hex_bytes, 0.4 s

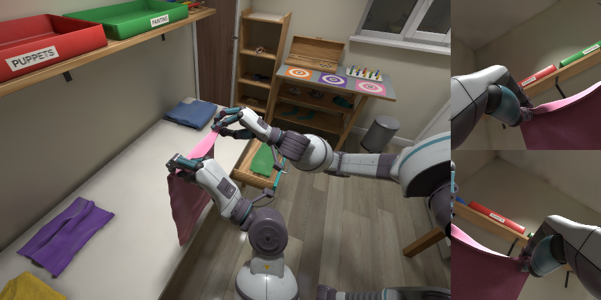R -9 418 559, -89 37 26, -34 -93 15, 0, tips 22 45 154, 31 63 155, 7 64 155. L -97 414 359, -80 37 47, 35 93 -15, 4, tips 22 -48 154, 31 -66 156, 6 -79 151. Base. Camera 1649, 3 68 73, 100 -4 0

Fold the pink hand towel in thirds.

800800800800800800FFD800800800800800800800800800800800800800800800FFF800800800800800800800800800800800800
